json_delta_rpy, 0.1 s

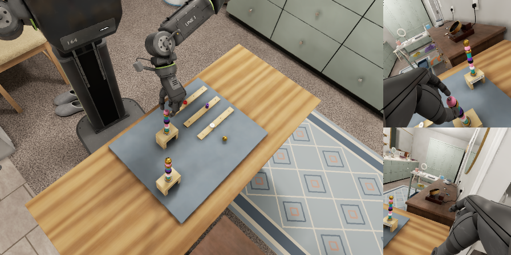R 468 -360 375, 23 45 -86, 96 2 26, 61, tips 13 -11 103, 13 89 104, 5 37 62, -9 34 56, -18 33 50. L 501 55 213, 4 -31 -95, -99 -15 0, 14, tips 13 -20 104, 13 -58 106, 5 -37 62, -9 -34 55, -18 -32 50. Base. Camera 873 -192 892, -36 35 -87, 61 79 7

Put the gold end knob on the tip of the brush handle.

{"right": {"position": {"x": 5.2, "y": 27.9, "z": -20.4}, "rotation": {"roll": 2.1, "pitch": 1.8, "yaw": 3.4}}, "left": {"position": {"x": 0.4, "y": 0.0, "z": -0.2}}}
